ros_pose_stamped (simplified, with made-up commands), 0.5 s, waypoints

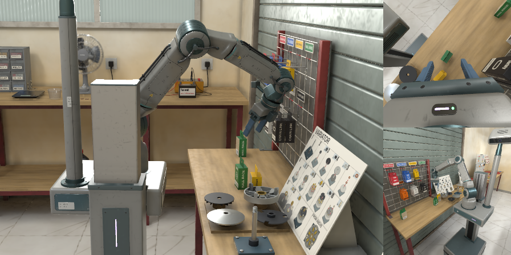R 163 -442 229, 34 37 -86, 74 -67 1, 68. Base. Camera -1588 -234 674, 97 1 -24, 1 -100 1
pose: {position: {x: 0.1627, y: -0.4420, z: 0.2286}, orientation: {x: -0.882, y: -0.393, z: -0.239, w: 0.102}}
gripper: {position: 0.0682}
base: {forward: 0.0000, left: 0.0000, turn_left: 0.000}

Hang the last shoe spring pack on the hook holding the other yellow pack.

pose: {position: {x: 0.1095, y: -0.4494, z: 0.1762}, orientation: {x: -0.728, y: -0.635, z: -0.195, w: 0.169}}
